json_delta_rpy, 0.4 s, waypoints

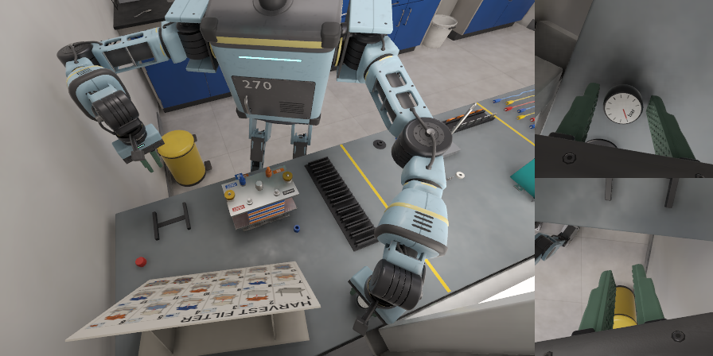R 404 -314 162, 0 0 -100, 76 -65 0, 19. L 646 321 24, 0 0 -100, -70 -71 0, 49. Base. Camera 783 121 726, -56 -13 -82, -18 98 -4

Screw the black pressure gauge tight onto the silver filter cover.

{"right": {"position": {"x": 0.0, "y": -0.2, "z": -0.1}}, "left": {"position": {"x": 0.0, "y": -0.1, "z": 0.0}, "grip": 0.00}, "base": {"forward": 0.1, "left": 0.0, "turn_left": 0.0}}
